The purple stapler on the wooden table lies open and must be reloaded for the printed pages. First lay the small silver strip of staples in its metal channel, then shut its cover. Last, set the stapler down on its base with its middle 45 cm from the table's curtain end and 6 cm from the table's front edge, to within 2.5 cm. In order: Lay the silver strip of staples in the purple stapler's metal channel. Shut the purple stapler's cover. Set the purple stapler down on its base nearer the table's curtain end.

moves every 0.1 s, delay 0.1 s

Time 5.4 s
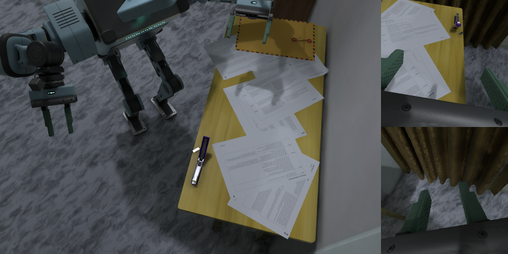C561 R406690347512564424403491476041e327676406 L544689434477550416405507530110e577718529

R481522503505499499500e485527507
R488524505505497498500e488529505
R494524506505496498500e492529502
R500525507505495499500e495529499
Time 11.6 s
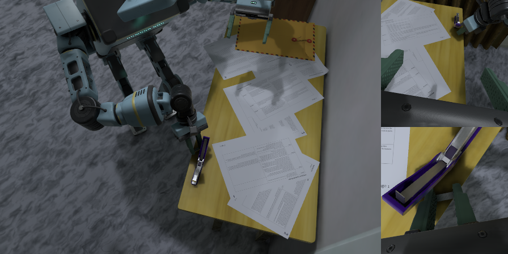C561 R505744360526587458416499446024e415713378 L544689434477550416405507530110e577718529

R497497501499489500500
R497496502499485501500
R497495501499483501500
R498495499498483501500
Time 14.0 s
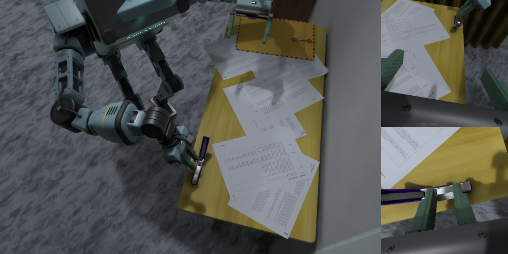C561 R505733342559577474472490405024e400712374 L544689434477550416405507530110e577718529

R506515497497500490500
R504510498498500494500
R501507499499500497500
hold
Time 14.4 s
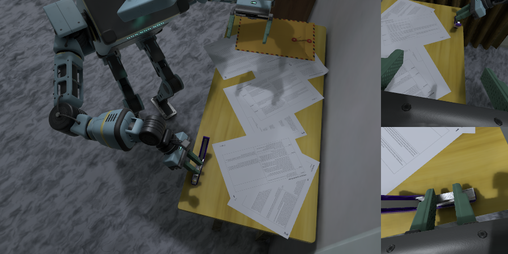C561 R506738341567569472471490405024e397718375 L544689434477550416405507530110e577718529

R500501500
hold
hold
R500502501
R500503501
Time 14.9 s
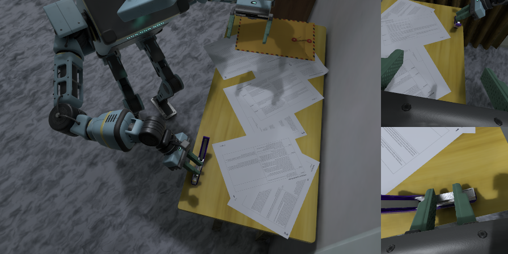C561 R506738341567569472471490405024e397718375 L544689434477550416405507530110e577718529

R499503500501500501500
R499502500501500503500
R500503500503501508500
R501502501504502513500
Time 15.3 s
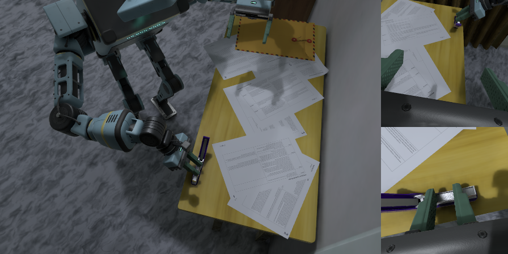C561 R506740341562574474471491405024e399717375 L544689434477550416405507530110e577718529

R501501501504501514500
R500502500504501512500
R500501499502501508500
hold
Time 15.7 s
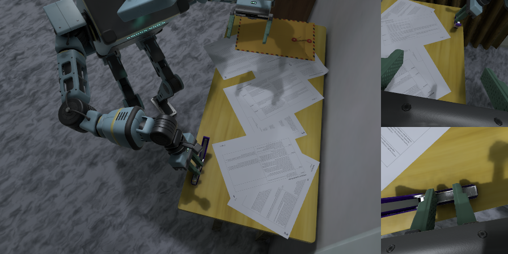C561 R507740341548584477471490405024e408711376 L544689434477550416405507530110e577718529

hold
hold
R500500500500500499504
R500499501
R500494500500501500500
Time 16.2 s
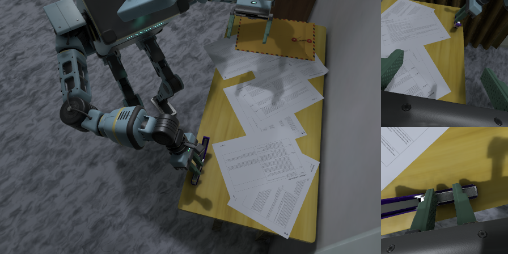C561 R507740341548584476471490405028e408711376 L544689434477550416405507530110e577718529

R500488500499503500500
R501485502497508498500
R502486504496513496500
R502490505495516496500
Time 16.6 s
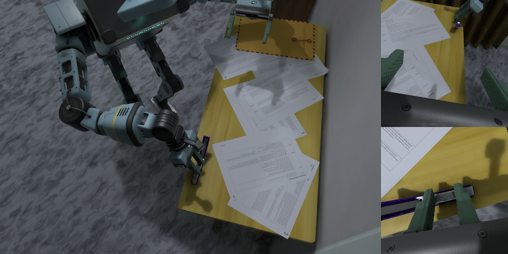C561 R507735342548583470463488408028e408709375 L544689434477550416405507530110e577718529

R501493506494517496500e501495500
R501495506494517496500
R501494506494517496500
R501495506494517496500
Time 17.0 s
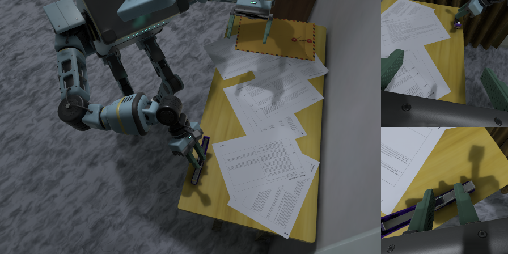C561 R507732344543576452440484422028e409708376 L544689434477550416405507530110e577718529

R501495506494518496514
R501496507494518496500
R502495508494517496500
R502495508494517496500
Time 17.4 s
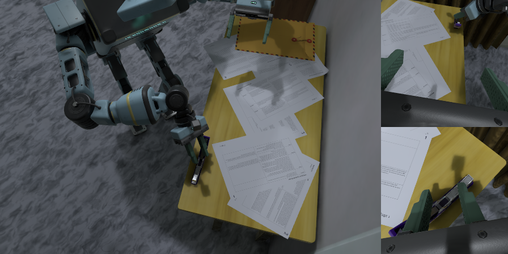C561 R508730347533569435420483442042e415708378 L544689434477550416405507530110e577718529

R502496508494517496500e520493507
R502496509494517496500e519483507
R502495510494517496500e522478509
R502495510494517496500e523478511
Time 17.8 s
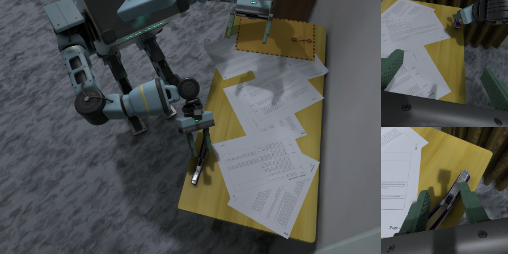C561 R509728351518561423407485466042e424702381 L544689434477550416405507530110e577718529

R503496510494517496500e524479514
R503496511494517496500e524482516
R503495511495517495500e525482518
R503496511495517495500e528483521
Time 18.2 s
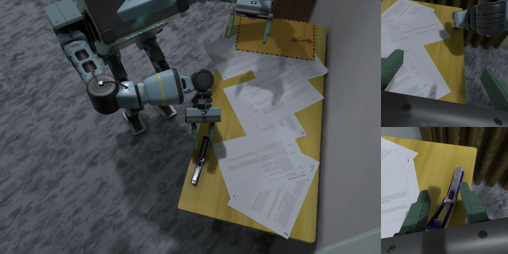C561 R510727356501553415401489493042e435693388 L544689434477550416405507530110e577718529

R503496512494517496500e527487523
R503497512494517496500e526496523
R503497511495516496500
R503498510496512497500
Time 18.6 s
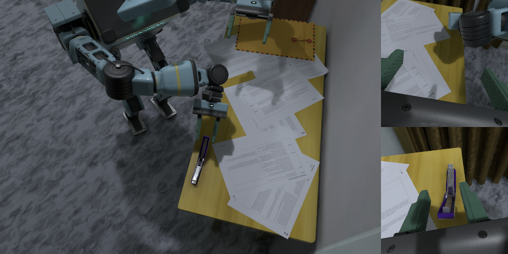C561 R511725360481546413402497519042e447691398 L544689434477550416405507530110e577718529

R502499507497508498500
R500500503e505506504
R500500501500501500500
R500500500
